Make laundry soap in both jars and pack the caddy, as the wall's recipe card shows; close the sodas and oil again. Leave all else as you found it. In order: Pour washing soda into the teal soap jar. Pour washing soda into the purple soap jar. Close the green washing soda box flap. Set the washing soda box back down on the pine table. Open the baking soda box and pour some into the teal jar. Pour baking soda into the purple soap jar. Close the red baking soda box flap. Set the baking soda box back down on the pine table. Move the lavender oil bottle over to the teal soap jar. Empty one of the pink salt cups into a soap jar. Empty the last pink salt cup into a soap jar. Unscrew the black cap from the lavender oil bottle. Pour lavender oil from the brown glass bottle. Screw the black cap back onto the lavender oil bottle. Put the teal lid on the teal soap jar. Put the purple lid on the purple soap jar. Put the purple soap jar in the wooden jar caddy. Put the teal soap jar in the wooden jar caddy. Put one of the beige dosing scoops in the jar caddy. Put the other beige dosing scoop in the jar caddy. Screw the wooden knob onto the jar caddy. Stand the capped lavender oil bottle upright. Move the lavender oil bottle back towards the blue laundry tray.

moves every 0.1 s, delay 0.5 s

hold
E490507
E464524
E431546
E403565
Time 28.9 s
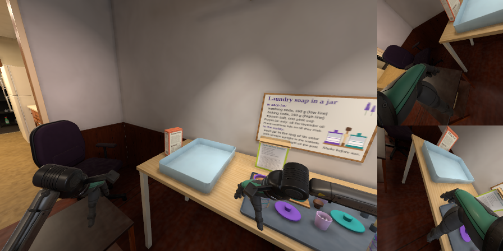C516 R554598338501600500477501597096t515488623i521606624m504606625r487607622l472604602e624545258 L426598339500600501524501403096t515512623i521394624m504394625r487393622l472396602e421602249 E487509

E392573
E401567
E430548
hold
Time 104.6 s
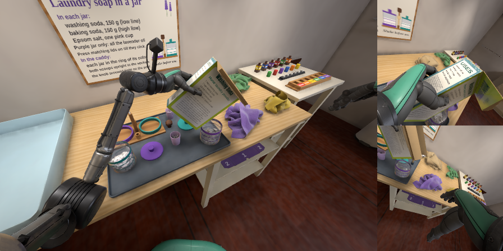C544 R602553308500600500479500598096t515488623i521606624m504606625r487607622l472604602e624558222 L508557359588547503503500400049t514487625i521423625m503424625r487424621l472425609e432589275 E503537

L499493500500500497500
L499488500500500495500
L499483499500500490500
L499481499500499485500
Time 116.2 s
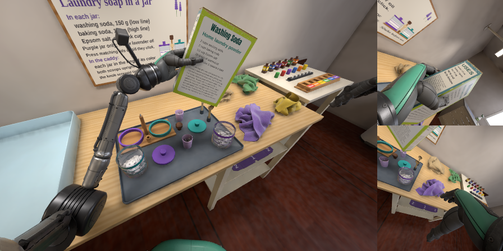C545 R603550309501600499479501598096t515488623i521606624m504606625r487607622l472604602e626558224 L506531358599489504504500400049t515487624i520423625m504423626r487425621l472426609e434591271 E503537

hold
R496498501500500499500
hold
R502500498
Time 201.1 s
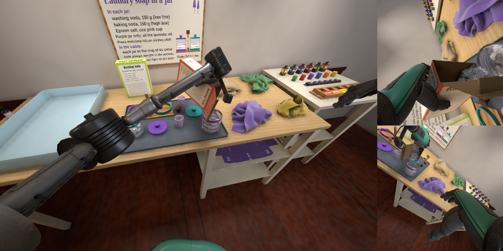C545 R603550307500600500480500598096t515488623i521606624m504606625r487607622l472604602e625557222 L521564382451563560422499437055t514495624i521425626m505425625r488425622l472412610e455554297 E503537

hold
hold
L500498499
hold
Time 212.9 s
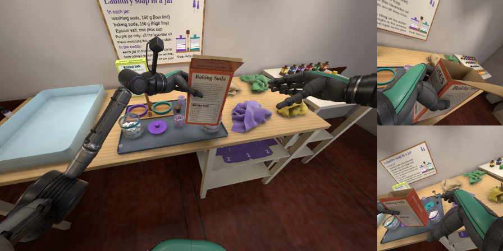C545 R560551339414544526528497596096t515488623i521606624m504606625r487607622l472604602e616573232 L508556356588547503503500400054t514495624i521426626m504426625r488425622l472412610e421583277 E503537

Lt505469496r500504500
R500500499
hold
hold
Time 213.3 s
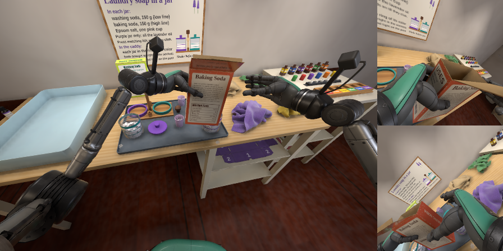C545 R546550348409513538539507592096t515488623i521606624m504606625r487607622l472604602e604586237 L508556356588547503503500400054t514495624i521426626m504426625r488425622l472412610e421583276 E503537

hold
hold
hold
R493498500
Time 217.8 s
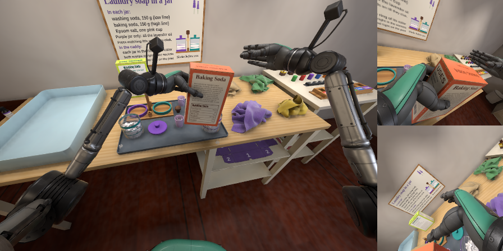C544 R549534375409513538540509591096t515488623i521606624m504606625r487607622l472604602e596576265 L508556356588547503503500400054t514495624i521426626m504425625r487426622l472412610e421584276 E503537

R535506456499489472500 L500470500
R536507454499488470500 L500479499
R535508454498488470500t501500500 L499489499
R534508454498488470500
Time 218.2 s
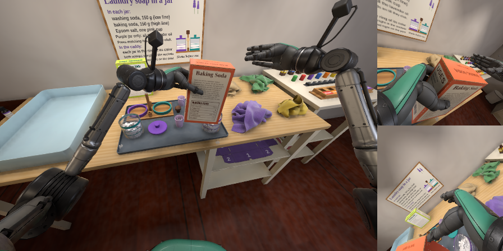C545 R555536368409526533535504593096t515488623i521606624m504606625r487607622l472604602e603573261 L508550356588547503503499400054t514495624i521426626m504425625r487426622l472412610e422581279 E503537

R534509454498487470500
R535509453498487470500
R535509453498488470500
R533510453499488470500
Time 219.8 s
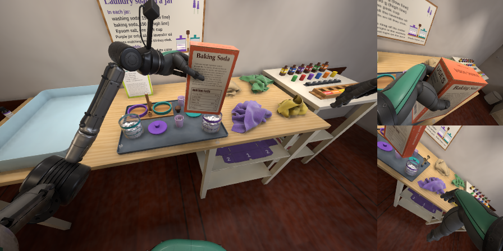C544 R602551308500600500479500598096t516488623i521606624m504606625r487607622l472604602e623561226 L508541356588547503503500400054t514495624i521426626m504425625r487426622l472412610e423577283 E503537

B519525537
B524532547
B528537555
B531542561
B534547567
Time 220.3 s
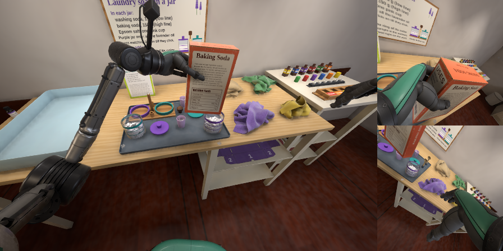C544 R602551308500600500479500598096t516488623i521606624m504606625r487607622l472604602e620561230 L508541356588547503503500400054t514495624i521426626m504426625r487426622l472412610e420577284 E503537

B536550572
B537551575
B537552576
B537552576
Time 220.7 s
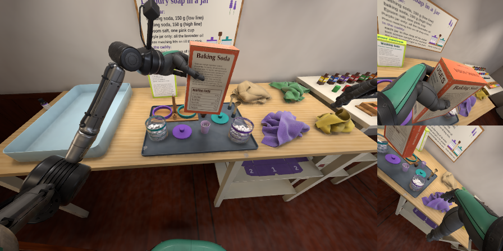C544 R602551308500600500479500598096t516488623i521606624m504606625r487607622l472604602e620561231 L508541356588547503503500400054t514495624i521425626m504425625r487426622l472412610e418577284 E503537

B536551574
B535548570
B532544564
B529539558
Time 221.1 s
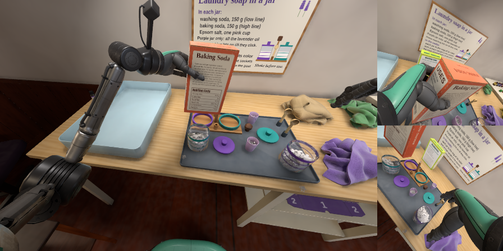C545 R602551308500600500479500598096t516488623i521606624m504606625r487607622l472604602e620561232 L508541356588547503503499400054t514495624i521425626m504425625r487426622l472412610e418577283 E503537

B525533550
B521527541
B516520531
B511513520
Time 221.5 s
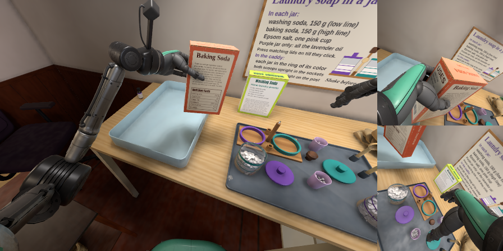C545 R602551308500600500479500598096t516488623i521606624m504606625r487607622l472604602e621560230 L508541356588547503503499400054t514495624i521425626m504426625r487426622l472412610e420577283 E503537

B505506509
hold
hold
E495498
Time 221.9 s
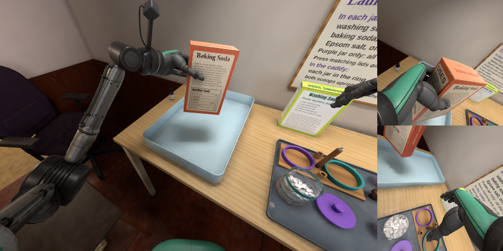C545 R602551308501600500479501598096t516488623i521606624m504606625r487607622l472604602e623560228 L508541356588547502503499400054t514495624i521425626m504426625r487426622l472412610e422577283 E503537

E475491
E448481
E430474
E432475
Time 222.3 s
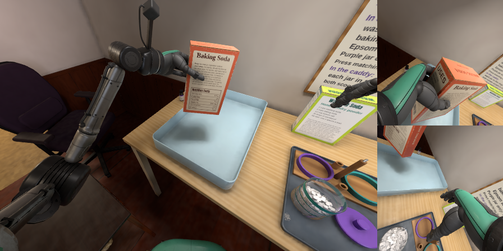C544 R602551308500600500479500598096t516488623i521606624m504606625r487607622l472604602e623561226 L508541356588547503503500400054t514495624i521425626m504426625r487426622l472412610e423577283 E503537

E454483
hold
hold
hold
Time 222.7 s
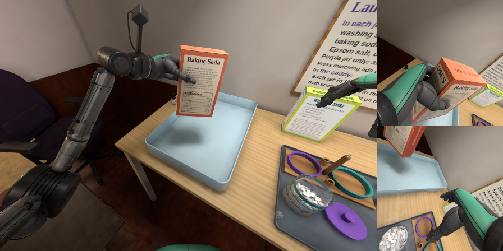C542 R591552320500600500467500594096t516488623i521606624m504606625r487607622l472604602e622562241 L492542356587547514516499401054t514495624i521426626m504426625r487426622l472412610e417578273 E496534

hold
hold
hold
L492502503500497500500
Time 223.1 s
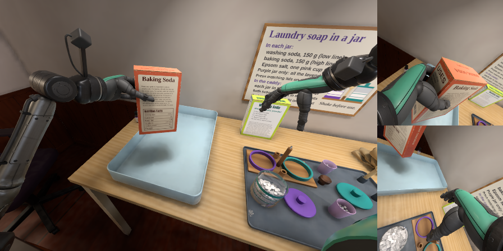C537 R571553335500600500449500586096t516488623i521606624m504606625r487607622l472604602e617563264 L467544351583547530535500406054t514495624i521426626m504426625r487426622l472412610e409580255 E484530

L482507508501493500500
L469513515501488500500
L459518520501483500500
L454520523501481501500
L452521524501480501500
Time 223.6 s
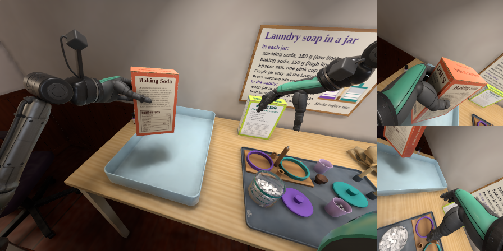C537 R571554335500600500449500586096t516488623i521606624m504606625r487607622l472604602e617563265 L465544352582547532537500407054t514495624i521426626m504426625r487426622l472412610e409580254 E484530

L451521524502479501500
L452522524502479501500
L454521524501480501500
L457519523501481501500
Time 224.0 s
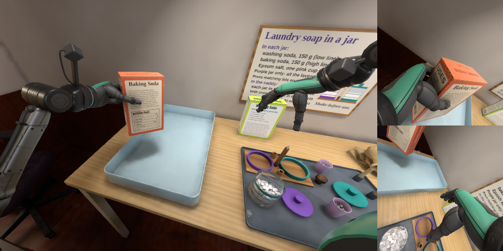C537 R571553335500600500449500586096t516488623i521606624m504606625r487607622l472604602e617563265 L449552361572547550557501418054t515495624i521425626m504426625r487426622l472412610e408582250 E484530

L467514517501485501500
L479508511501490501500e504499504
L490503505501495500500e501499502
Le500500501
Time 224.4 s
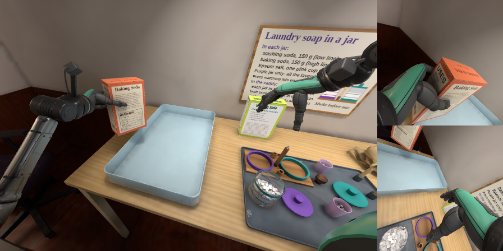C537 R571553335500600500449500586096t516488623i521606624m504606625r487607622l472604602e617563265 L427562372553547570578504438054t514495624i521426626m504426625r487426622l472412610e410585250 E484530

hold
hold
hold
hold
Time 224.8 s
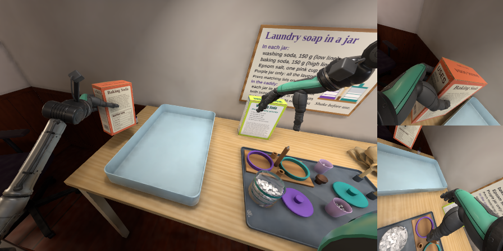C537 R571554335500600500449500586096t516488623i521606624m504606625r487607622l472604602e617563265 L416567378541547578587505451054t514495624i521426626m504426625r487426622l472412610e412584252 E484530

L500498499
L499498499
hold
hold
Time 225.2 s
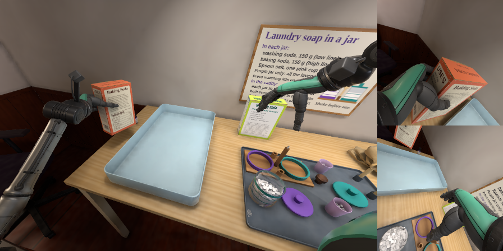C537 R571553335500600500449500586096t516488623i521606624m504606625r487607622l472604602e617563265 L416566378541547578587505451054t514495624i521426626m504426625r487426622l472412610e412584252 E484530

Lt502468496
hold
hold
hold
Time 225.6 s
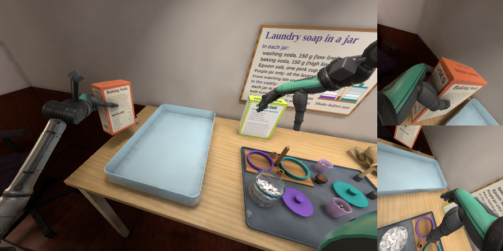C537 R571553335500600500449500586096t516488623i521606624m504606625r487607622l472604602e617563265 L416566378541547578587505451054t514495624i521426626m504426625r487426622l472412610e412584252 E484530

hold
hold
L501505500
L501513499501500500500
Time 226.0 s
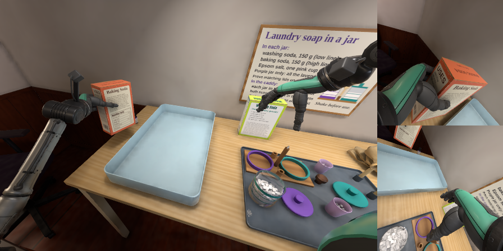C537 R571553335500600500449500586096t516488623i521606624m504606625r487607622l472604602e617563265 L416566378541547578587505451054t514495624i521426626m504426625r487426622l472412610e412584252 E484530

L502522499
L502527499
L503529499
L502528499
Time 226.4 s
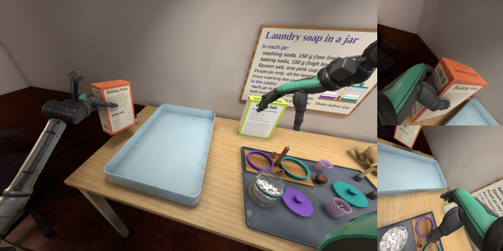C537 R571553335500600500449500586096t516488623i521606624m504606625r487607622l472604602e617563265 L416567378541547578587505451054t514495624i521426626m504426625r487426622l472412610e412585252 E484530

L501521499
L501514499501500500500e500502495
L500510498e498501496
L499507497e499502496
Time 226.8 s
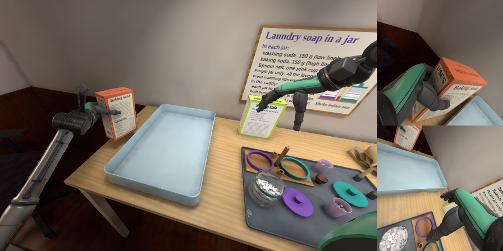C537 R571553335500600500449500586096t516488623i521606624m504606625r487607622l472604602e617563265 L417579378541547578587505451054t514495624i521426626m504426625r487426622l472412610e414589248 E484530

L498506495e499503495
L497504494e498503494
L497505493
L497505494
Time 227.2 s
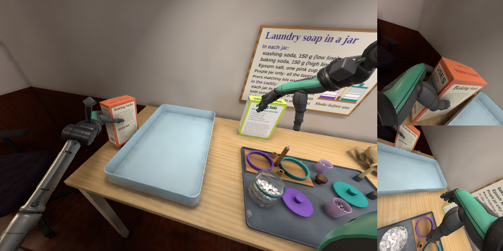C537 R571554335500600500449500586096t516488623i521606624m504606625r487607622l472604602e617563265 L417587378541546579587506451054t514495624i521426626m504426625r487426622l472412610e415591246 E484530

L498504496
L499503498
L500502499
hold
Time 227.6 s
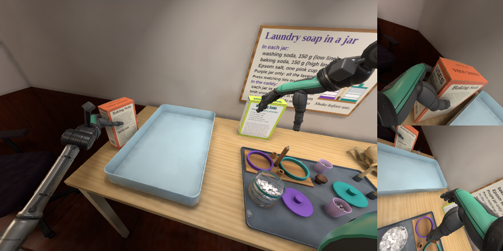C537 R571554335500600500449500586096t516488623i521606624m504606625r487607622l472604602e617564265 L416589376541546579587506451054t515495624i521425625m504425625r487426622l472412610e414592244 E484530

hold
hold
L500500500500500500500
hold
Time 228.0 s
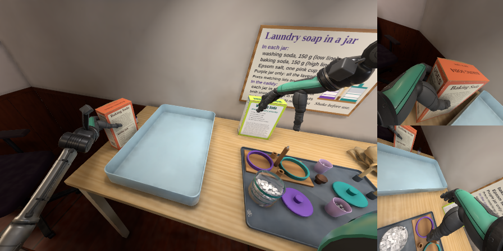C537 R571553335500600500449500586096t516488623i521606624m504606625r487607622l472604602e617564265 L415590375541546579587506451054t515495624i521425625m504425626r487426622l472412610e414593242 E484530

hold
hold
Lt500479499i500511498m500506499r500503499l500499500
Lt500495500i500503500m500501500r500501500
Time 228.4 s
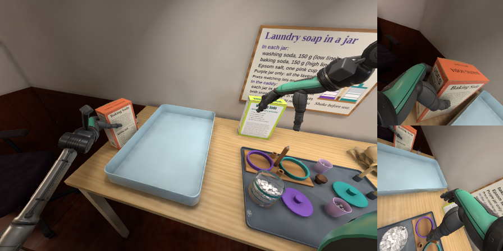C537 R571553335500600500449500586096t516488623i521606624m504606625r487607622l472604602e617563265 L415590375541546579587506451054t515495624i521425625m504425626r487426622l472412610e414593242 E484530

Lt500501500i500499500m500499500r500499500
Lt500501500i500499500m500499500r500498500l500499500
Lt500501500i500498500m500498500r500498500l500498499
Lt500501500i500498500m500498500r500497500l500498499
Lt500505500i500491500m500491500r500491500l500493497
Lt500511500i500484500m500483500r500484500l499487495
Lt500512499i500483499m500483499r500483500l500488495
Lt500510497i500490499r500488499l500493497
L499499499l500496498
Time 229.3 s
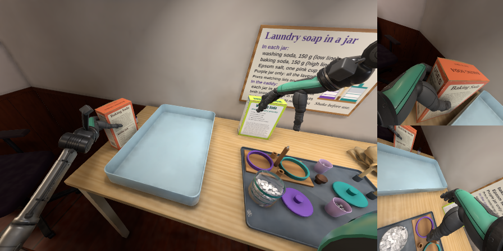C537 R571553335500600500449500586096t516488623i521606624m504606625r487607622l472604602e617563265 L415590375541546579587506451061t515498624i521422626m504423626r487423622l473412609e414593242 E484530

L497499497t500499500i500499500l499499500
L494499492499500500500t500495502l500501500
L490498484t500493502l500502501
L487496478t500494501l500502501
